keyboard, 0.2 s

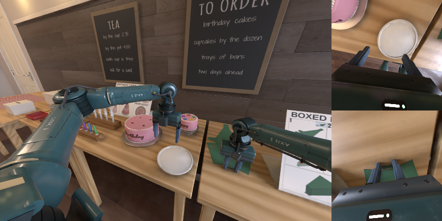R 284 419 348, 0 100 1, -91 -1 41, 31. L 2 300 409, -2 100 -1, 92 1 -39, 91. Base. Head 32 23. Camera 431, 0 39 92, 100 0 0

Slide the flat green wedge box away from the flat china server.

R> a2 r3 s2 x1 L> d14 f7 s9 x23
